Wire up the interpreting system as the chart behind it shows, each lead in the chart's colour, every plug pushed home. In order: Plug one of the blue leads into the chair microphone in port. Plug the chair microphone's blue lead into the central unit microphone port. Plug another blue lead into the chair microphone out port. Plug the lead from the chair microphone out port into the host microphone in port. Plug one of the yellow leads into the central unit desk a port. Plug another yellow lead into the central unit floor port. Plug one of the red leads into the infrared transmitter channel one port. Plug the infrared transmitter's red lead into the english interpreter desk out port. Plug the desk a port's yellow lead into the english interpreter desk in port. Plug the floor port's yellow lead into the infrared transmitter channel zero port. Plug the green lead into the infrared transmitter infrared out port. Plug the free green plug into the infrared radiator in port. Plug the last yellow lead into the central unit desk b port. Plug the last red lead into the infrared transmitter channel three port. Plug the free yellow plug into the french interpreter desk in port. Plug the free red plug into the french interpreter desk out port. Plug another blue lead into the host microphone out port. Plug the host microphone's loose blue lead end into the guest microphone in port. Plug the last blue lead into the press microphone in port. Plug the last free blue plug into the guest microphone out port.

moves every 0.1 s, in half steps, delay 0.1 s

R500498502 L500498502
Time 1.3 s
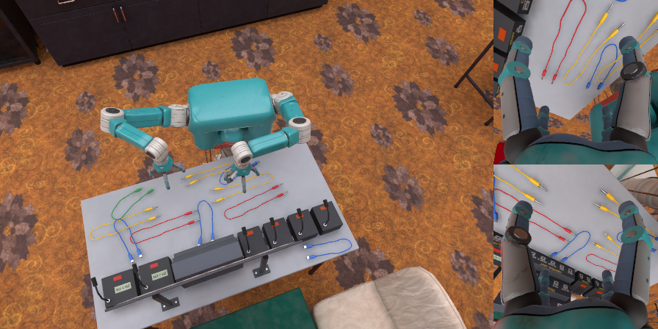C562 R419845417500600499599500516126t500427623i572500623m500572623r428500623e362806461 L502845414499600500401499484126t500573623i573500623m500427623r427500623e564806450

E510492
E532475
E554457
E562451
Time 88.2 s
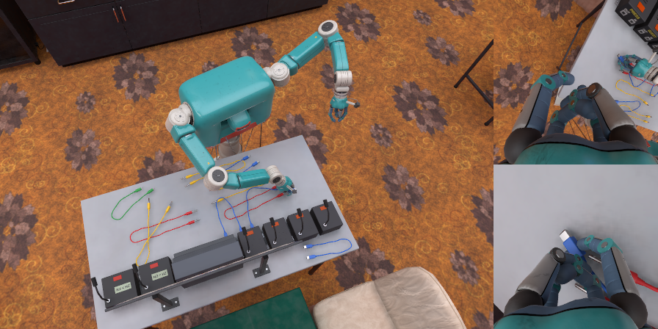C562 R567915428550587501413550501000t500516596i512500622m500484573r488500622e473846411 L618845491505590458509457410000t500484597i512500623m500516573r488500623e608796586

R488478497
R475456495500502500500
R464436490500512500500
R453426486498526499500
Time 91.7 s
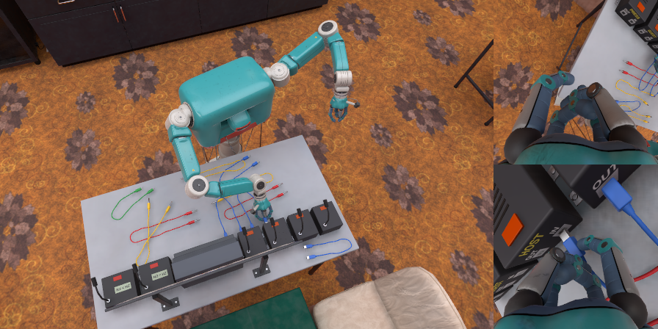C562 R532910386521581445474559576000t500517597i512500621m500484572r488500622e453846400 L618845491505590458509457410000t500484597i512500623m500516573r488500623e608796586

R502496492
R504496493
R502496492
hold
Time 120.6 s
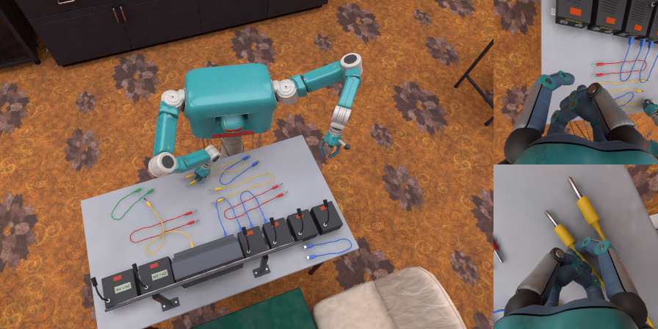C562 R443915441458587473574550545000t500517596i507500621m500484570r492500621e417829419 L601844441488590459473457414000t500483597i512500623m500516571r488500623e628797533

hold
hold
hold
R507472505
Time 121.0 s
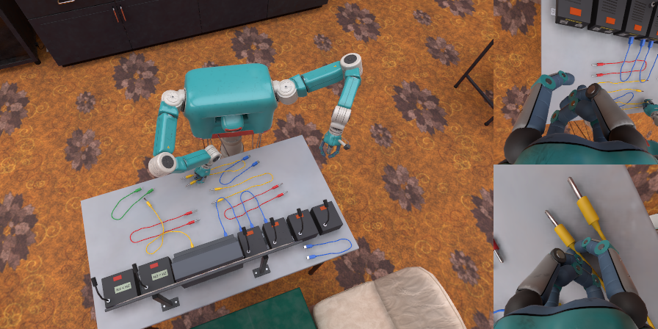C562 R443915441458587473574550545000t500517596i507500621m500484571r492500621e417829419 L601844441488590459473457414000t500483597i512500623m500516571r488500623e628797533

R517444506
R526416504500504502500
R531394496500512502500
R536380489499532504500
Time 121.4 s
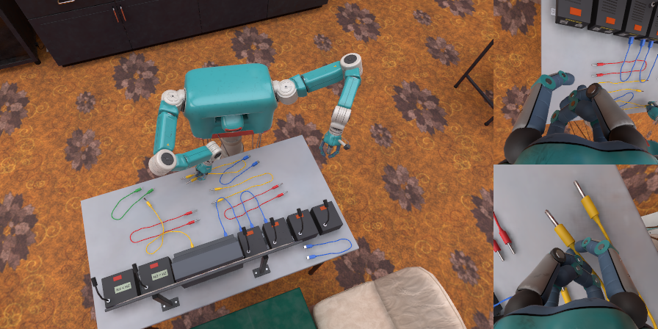C562 R446905442457587474575550544000t500517596i507500621m500484570r492500621e418821419 L601844441488590459473457414000t500483597i512500623m500516571r488500623e628797533

R536374485497554506500
R534386485497570508500
R530400486499576510500
R526408485501578510500
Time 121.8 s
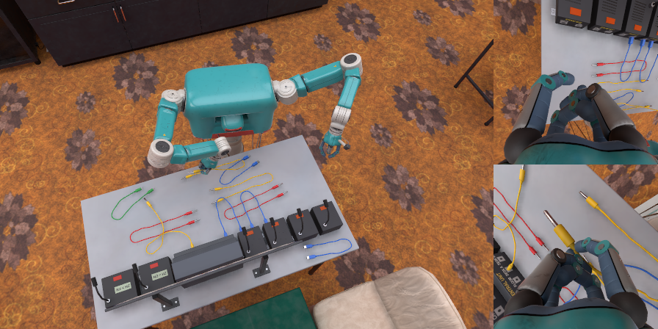C562 R453879439448585490584553514000t500517596i507500621m500484571r492500621e419805421 L601844441488590459473457414000t500483596i512500623m500516571r488500623e628797533

R524410485503578508500
R524410487503578508500e490460511
R524410487503578508500e488458513
R522412485505578507500e486464512
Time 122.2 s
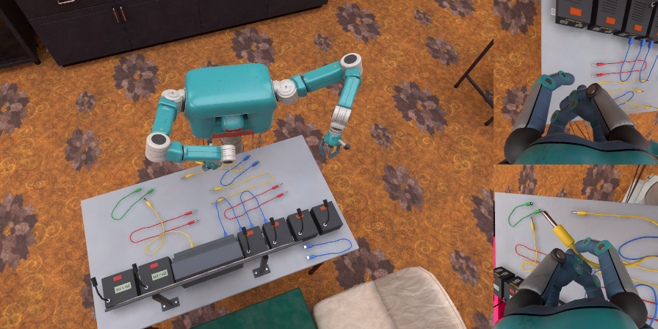C562 R459860436447581523574558467000t500517596i507500621m500484571r492500621e418797423 L601844441488590459473457414000t500483597i512500623m500516571r488500623e628797533

R522412485505578507500e480468513
R522410487505578507500e478468515
R522410487507578505500e474468517
R520412487508578503500e467468518
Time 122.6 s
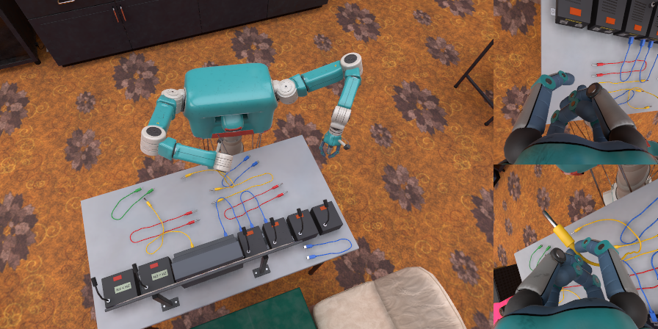C562 R465840434466578553541563434000t500517596i507500621m500484570r492500621e414789426 L601845441488591459473457414000t500483597i512500623m500516571r488500623e628796533

R520412489508578503500e463468521
R520410489508578501500e458468525
R522410489508578499500e454466530
R521410491508578499500e451462536
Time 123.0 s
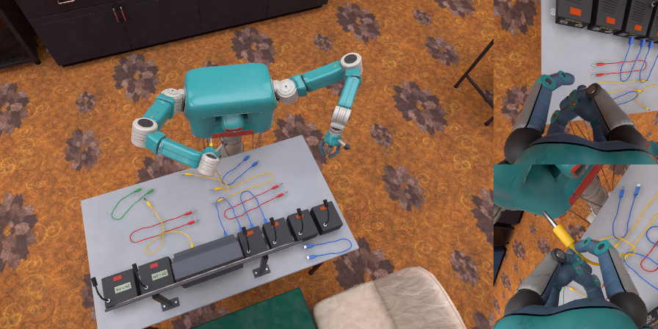C562 R470821431501574568497568426000t500517596i507500621m500484571r492500621e406782430 L601845441488591459473457413000t500483597i512500623m500516571r488500623e628796533

R521410491506578499500e448462541
R521412493506578497500e447462547
R521410493507580495500e448462554
R519410493505580495500e452462558
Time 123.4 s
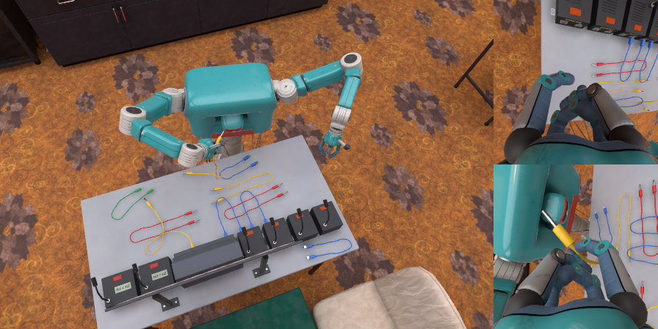C562 R476802428541570559459572443000t500517596i507500621m500484570r492500621e396773439 L601845441488590459473457414000t500483597i512500623m500516571r488500623e628796533

R519410495505578495500e457460563
R519410496503578494500e464456570
R519408496503578494500e474454575
R519408496501580492500e485452581
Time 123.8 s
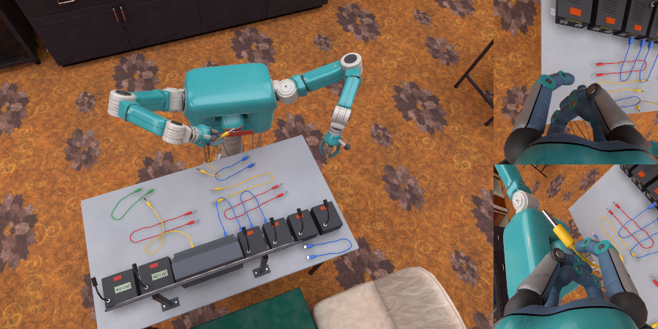C562 R481783426571565527439576477000t500517596i507500621m500484570r492500621e386764453 L601844441488590459473457414000t500483596i512500623m500516571r488500623e628796533

R518408498499580492500e497450584
R520406503497580490500e510452576
R525402505495578489500e526456562
R533394507496564487500e541462542
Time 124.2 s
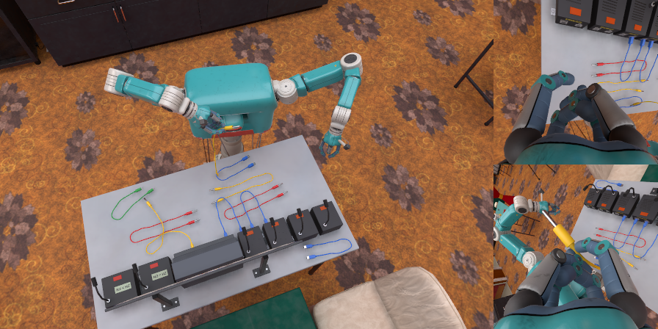C562 R485763424578560481442580514000t500517596i507500621m500484570r492500621e385754470 L601844441488590459473457414000t500483597i512500623m500516571r488500623e628796533

R539394509494548485500e552470521
R543416512492530485500e546480504
R545444512490514485500e535490493
R545478512490506485500e521496491
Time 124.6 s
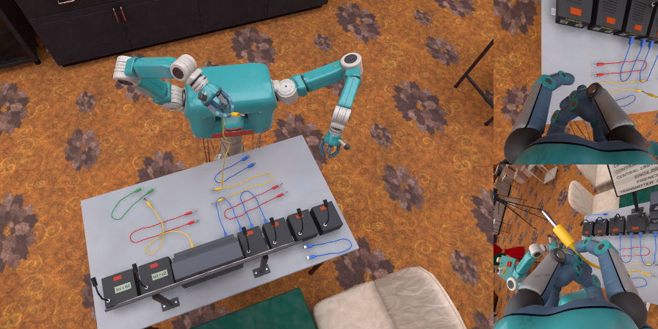C562 R493742426571550451458586528000t500517596i507500621m500484570r492500621e395747476 L601845441488590459473457414000t500483597i512500623m500516570r488500623e628796533

R546508514490504486500e511498495
R546522516490504486500e508498499
R548524517490504486500e512496502
R546522516490504486500e518494502
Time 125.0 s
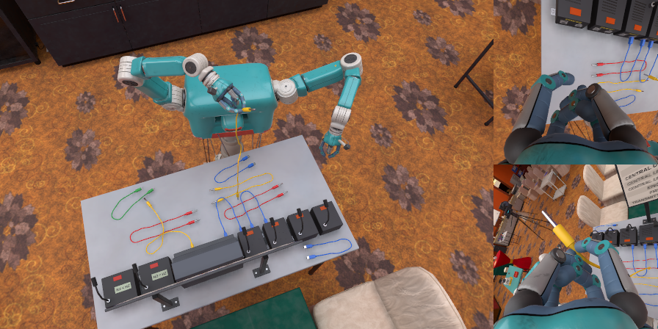C562 R503741428574539445469592523000t500517596i507500621m500484570r492500621e399747475 L601844441488590459473457414000t500483597i512500623m500516571r488500623e628796533

R546522514490504485500e522492505
R546524514490504485500e525490507
R546522516490504486500e531490508
R548522517490504486500e536492503
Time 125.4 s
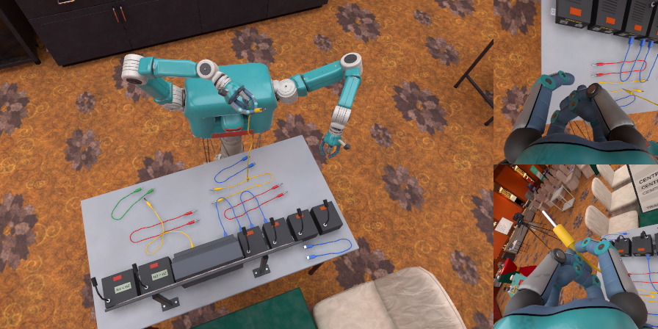C562 R514746431576526440480597516000t500517596i507500621m500484570r492500621e403745476 L601844441488590459473457414000t500483597i512500623m500516571r488500623e628796533

R546522514490504486500e537496495
R541518514489502488500e534500485
R533514511491502491500e529504478
R525508507493502491500e523506477
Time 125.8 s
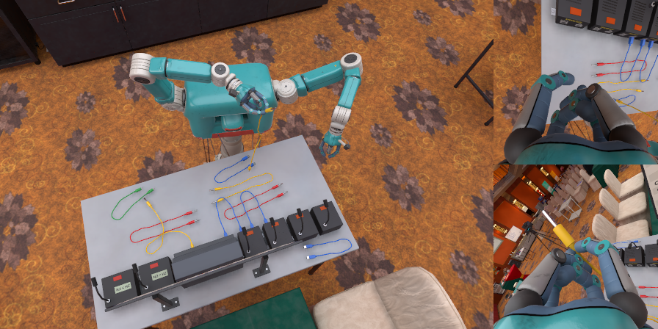C562 R524751434576515437489599509000t500517596i507500621m500484570r492500621e411744475 L601845441488590459473457414000t500483596i512500623m500516571r488500623e628796533

R515512506e515508476
R496540501500502500500e500518458
R478572495505506505500e492528440
R479596493513512512500
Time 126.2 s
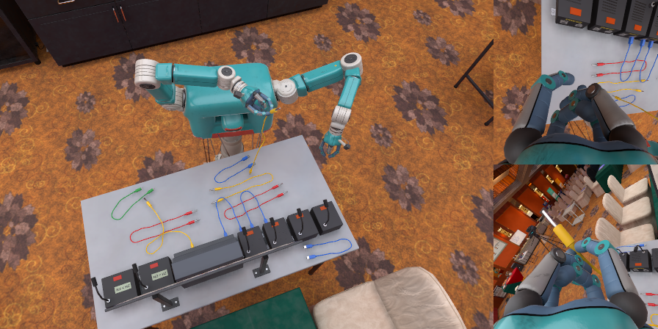C562 R527756436576510435492599507000t500517596i507500621m500484570r492500621e414746468 L601844441488590459473457414000t500483597i512500623m500516571r488500623e628796533

R489612494519516521500
R491616495525518526500e533504492
R479616489527520526500e529504492
R461610476527520524500e516510484
